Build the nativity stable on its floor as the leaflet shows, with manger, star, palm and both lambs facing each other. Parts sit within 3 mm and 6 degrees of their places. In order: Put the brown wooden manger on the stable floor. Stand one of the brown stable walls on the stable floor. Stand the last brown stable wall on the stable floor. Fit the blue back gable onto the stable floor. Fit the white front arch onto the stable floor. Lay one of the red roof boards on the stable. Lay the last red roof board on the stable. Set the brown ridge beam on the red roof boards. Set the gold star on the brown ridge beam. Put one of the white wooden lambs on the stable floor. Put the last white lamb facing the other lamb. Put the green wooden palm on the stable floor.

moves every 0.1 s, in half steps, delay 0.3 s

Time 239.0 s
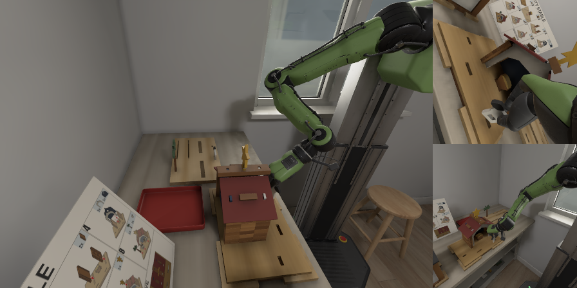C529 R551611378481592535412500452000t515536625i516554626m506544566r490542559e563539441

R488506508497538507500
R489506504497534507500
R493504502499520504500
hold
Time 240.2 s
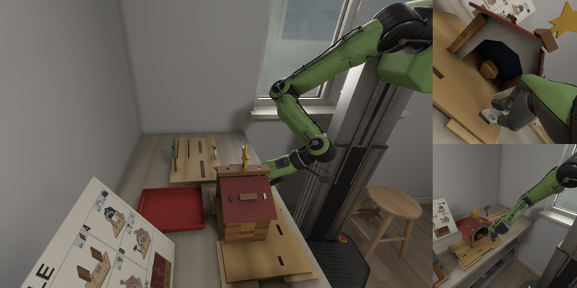C529 R549614382488594533401492487000t515536625i516554626m506544566r490542559e568545439

R500506497
R500506500
R500502503
R499500504
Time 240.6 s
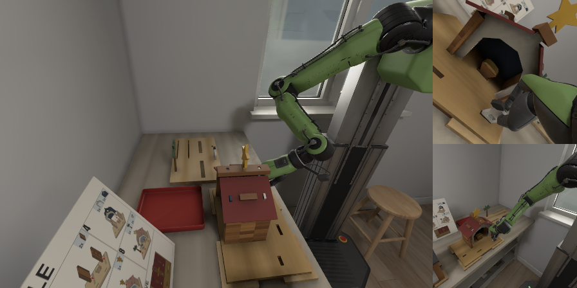C529 R549615382489595531401492488000t515536625i516554626m506544566r490542559e568545440

R500502500503500500500
R499504494508500499500t500507498
R499506492513500497500
R499506492514500496500
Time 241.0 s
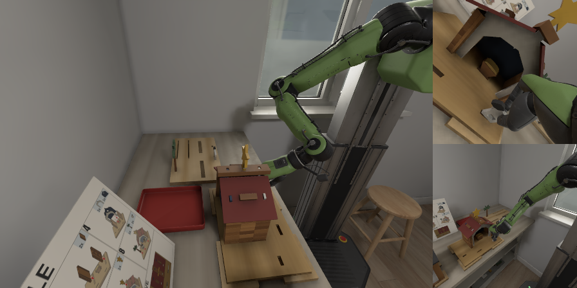C529 R548616383489594531401493488000t515536625i516554626m506544566r490542559e568545440

hold
R500500500503500500500
hold
R500500500
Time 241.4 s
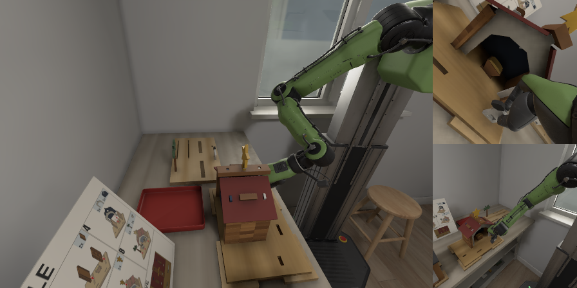C529 R548617381491592539401496487000t515536625i516554626m506544566r490542559e570549436

hold
R500502497503502500500
R500502497503504500500
R501504498503504500500
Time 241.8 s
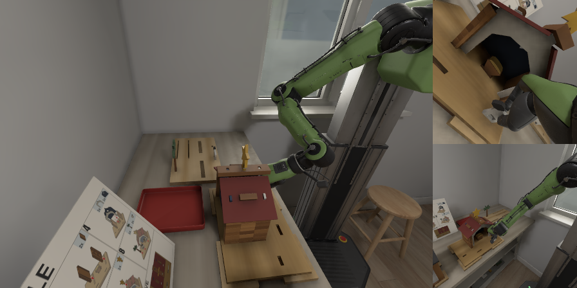C529 R548617381491592539401496487000t515536625i516554626m506544566r490542559e570549436

R503506500504502498500
R503504500501500498500
hold
hold
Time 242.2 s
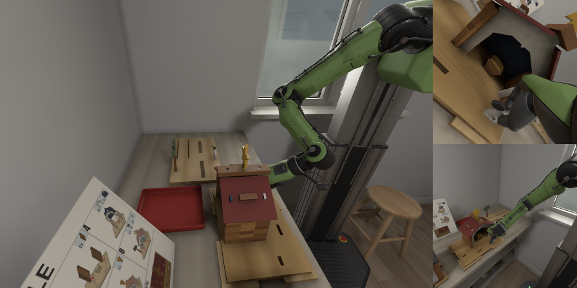C529 R548618381493591542401497489000t515536625i516554626m506544566r490542559e571551435

Rt501503499i501496499
Rt499500500i500499500
Rt500498500i500501500
Rt500497500i500503500
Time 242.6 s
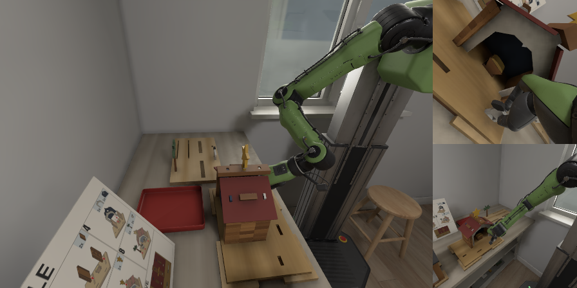C529 R549618381493591541401497489000t515536625i516555626m506544566r490542559e572551435

Rt500497500i499507501
Rt500493500i498513500m500500502r500499502
Ri498515500m500499505r500499504
Rt501498500i499509499m500500502r500499505
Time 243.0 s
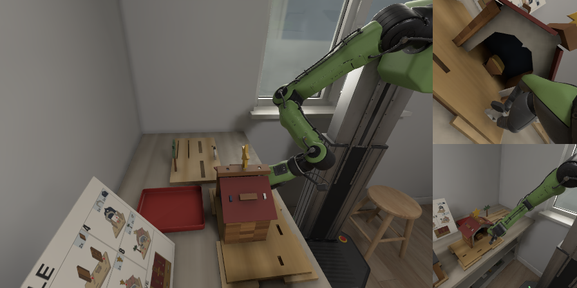C529 R549618381493591541401497489002t514532625i516555626m506544566r490542559e571551435

Rt501502500i500501499m500500502r500499504
Ri500497499m500500502r500499503
Rm500500502
Rm500500502
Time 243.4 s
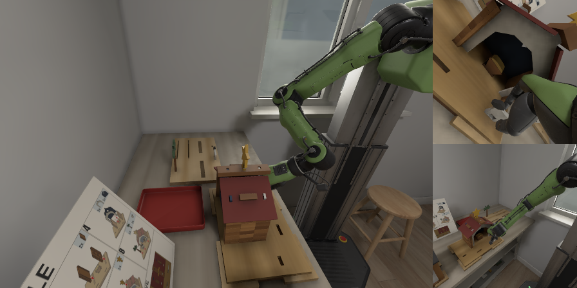C529 R549618381493591541401497489013t515528625i515567626m506544569r490541564e572551435

Rm500500502
Rm500500502
Rm500500502
hold
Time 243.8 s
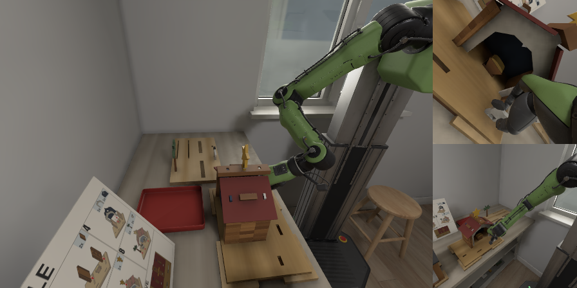C529 R549618381493591541401497489010t515529625i515565626m507544572r490540566e572551435

hold
hold
R502488501503500503500t500497500i500502500
R503474500506498502500
R508460499506498505500
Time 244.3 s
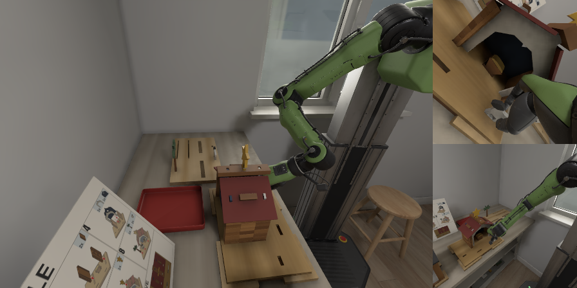C529 R549618381493591541401497489010t515529625i515565626m507544574r490540566e572551435

R517452501503498505500
R529444506489496507500
R541438510477494507500
R546436514469494506500
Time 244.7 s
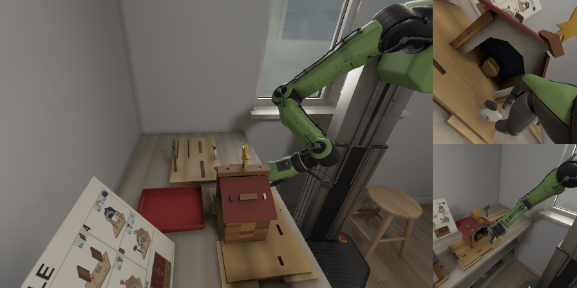C529 R550610381489589544401494488014t515526625i515567626m507544574r490540566e569549435

R541442513471494504500
R526464506482496500500
hold
R501502498500502500500
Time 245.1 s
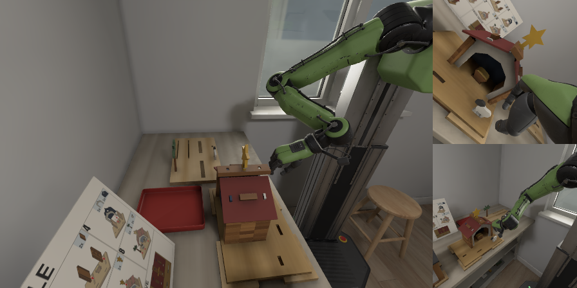C529 R559597383483595524402486485014t515526625i515567626m507544574r490540566e562537441

hold
R502500501
B500500492
B500500479
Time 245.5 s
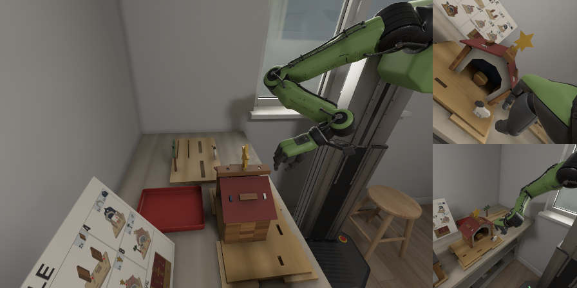C529 R560596383483596522402486485014t515526625i515567626m507544574r490540566e562536442

B500500463
R500500503 B500500449
B500500438
R500500503 B500500432
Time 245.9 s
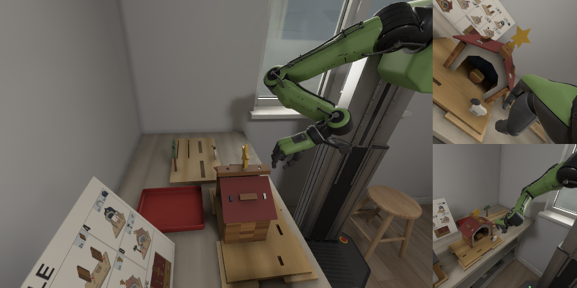C529 R558595389484596523401486491014t515526625i515567626m507544574r490540566e563536448

B500500429
B500500429
B500500432
B500500439
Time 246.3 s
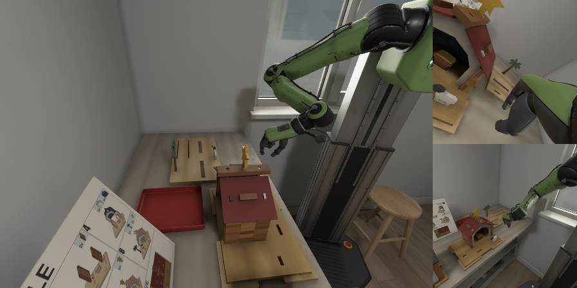C529 R552596413489596525402486511014t515526625i515567626m507544574r490540566e568536469

B500500450
B500500463
B500500478
hold
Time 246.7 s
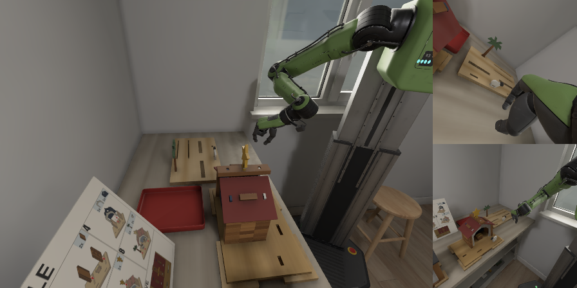C529 R551596435494596527405486529014t515526625i515567626m507544574r490540566e578536487

R500500497
hold
hold
hold
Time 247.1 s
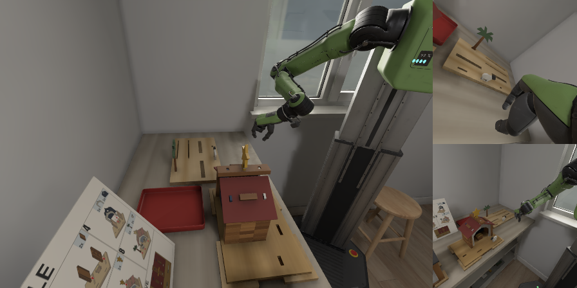C529 R552596439495596527406486532014t515526625i515567626m507544574r490540566e580536491

R468518502496492505500
R433534503490486510500
R418540506487482510500
R420538507487482507500
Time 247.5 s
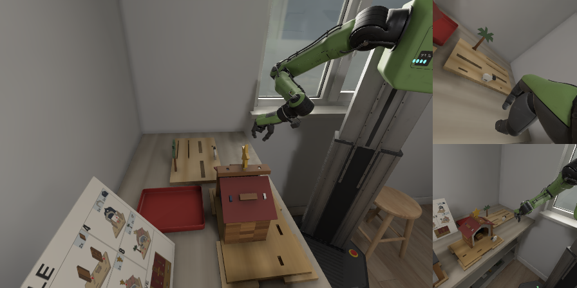C529 R549597439493596526406485530014t515526625i515567626m507544574r490540566e579534491

R424532508486480504500
R427526508487480503500
R428522509487480500500
R431518509487480497500
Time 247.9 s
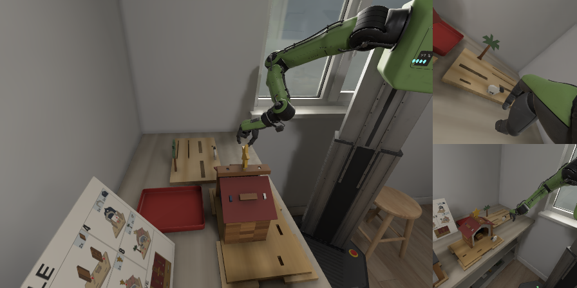C529 R531605440486598515403483519014t515526625i515567626m507544574r490540566e570523491

R434514505487480494500
R438510504488480493500
R442506502489482488500
R446502500490482487500
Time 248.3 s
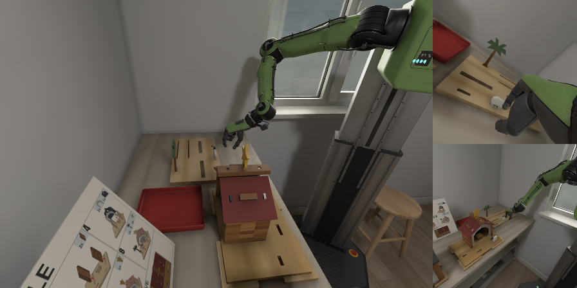C529 R516610441486599504401486506014t515526625i515567626m507544574r490540566e561511486

R451498497491482485500
R460496496493484487500
R477496497495490491500
hold
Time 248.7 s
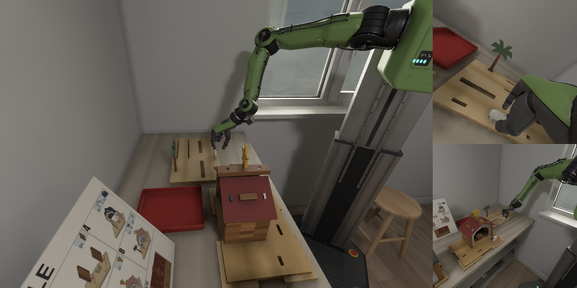C529 R505611441496600495400495492014t515526625i515567626m507544574r490540566e553502479

R502498501
hold
hold
hold
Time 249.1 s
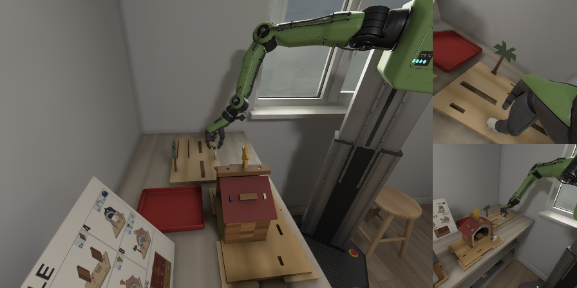C529 R502610441500600493401499488014t515526625i515567626m507544574r490540566e552500476

hold
R501512506490500497500
R504526511478500492500
R506532512475500495500
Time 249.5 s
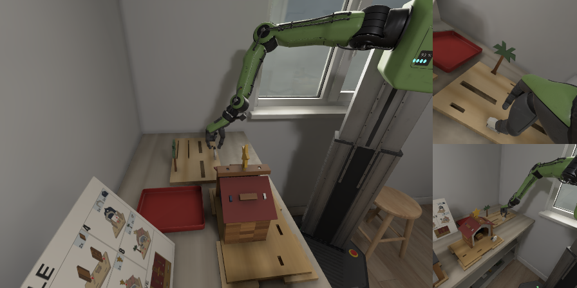C529 R502610441500600493401499488014t515526625i515567626m507544574r490540566e552500477

R505532507480498499500
R503528503486498501500
R501522498492500501500
R501512498494502501500
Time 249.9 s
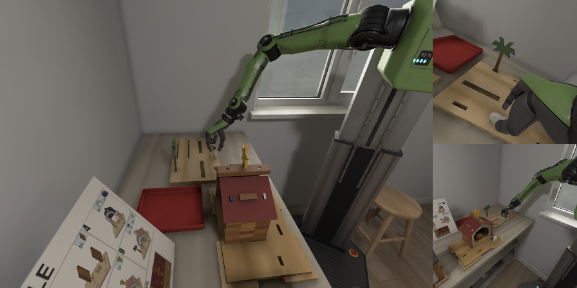C529 R503616443504597477401501487014t515526625i515567626m507544574r490540566e562513486

hold
R500500500500500500500
hold
Rt500506500i500495500
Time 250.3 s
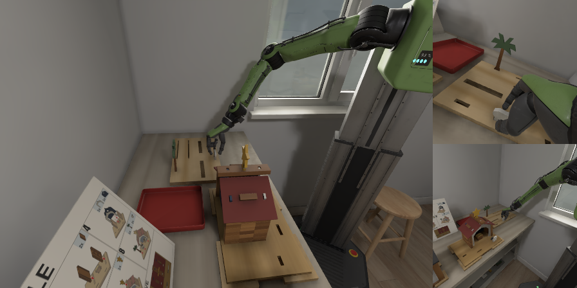C529 R503619442503596473401500488014t515526625i515567626m507544574r490540566e565519488

Rt500507500
Rt500507500i501494500
Rt500506500i501494500
Rt500506500i501494500
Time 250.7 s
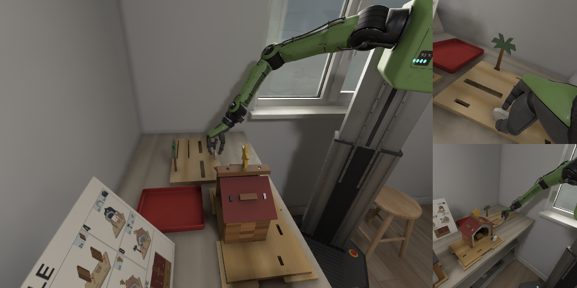C529 R503619442503596473401500488008t515531625i515563626m507544574r490540566e565519488

Rt500506500i501494500
Rt500506500i501494500
Rt500505498i500495498
R500500500t501507497i501493497m500500497r500500498
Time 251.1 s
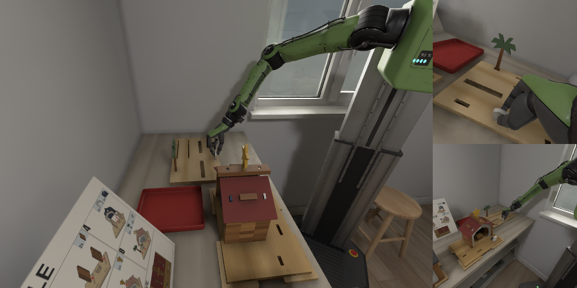C529 R503619442503596473401500488000t515537625i516557626m507544574r490540566e565519488

Rr500500497
Rm500500497r500500497
Rm500500497r500500497
hold
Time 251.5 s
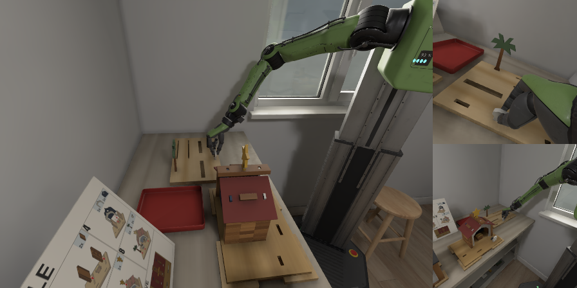C529 R503619442503596473401500488000t515538625i516557626m507544572r490540564e565519488

Rt500506498m500500497r500501498
hold
hold
Rt501506498m500500499r500501499
hold
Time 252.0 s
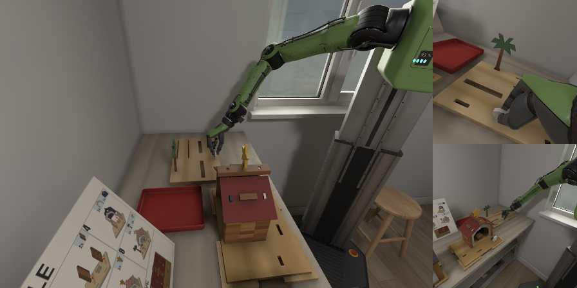C529 R503619442503596473401500488000t515538624i516557626m507544567r490541560e565519488

hold
R498486499506500499500
R498474496511500499500
R500466490520500501500
R505464481526498506500
R518468465527496511500
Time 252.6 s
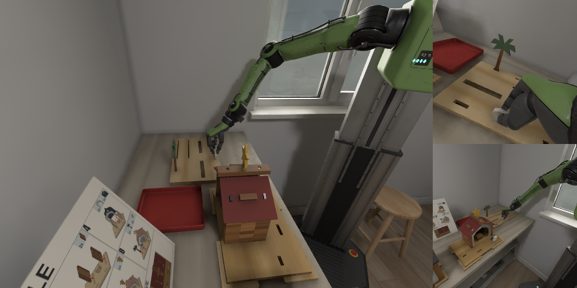C529 R503616442503597477401500488000t515538624i516557626m507544567r490542559e562514487

R531474456524494515500
R542472454520494516500
R549468455517494517500e495496493
R557460456513498516500
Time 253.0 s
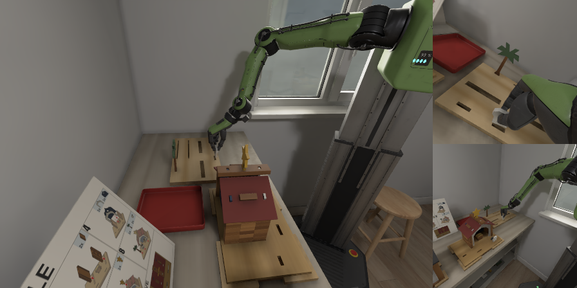C529 R506610436496600495401495485000t515538624i516557626m507544567r490542559e553502479

R562456455509502515500
R562452452504506514500
R563448451500510510500
R562444450497514507500
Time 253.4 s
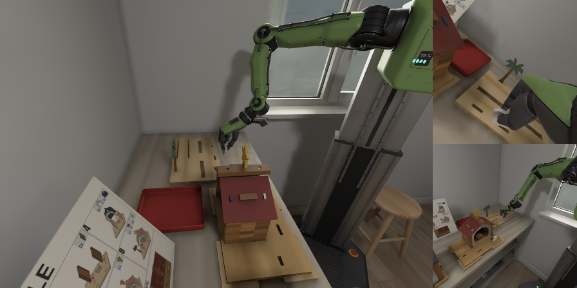C529 R517602427484599505403485483000t515538624i516557626m507544567r490542559e553503478

R558442447493518505500
R559442443490522500500
R561444444491522495500
R563446445493518489500
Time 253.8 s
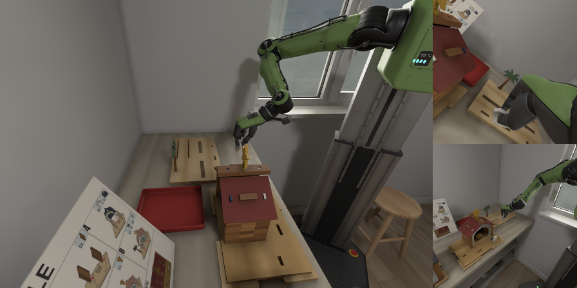C529 R531590416478597505403479493000t515538624i516557626m507544567r490542559e563520485

R562452450493516487500
R539470467495510491500
R513490487498502496500
hold
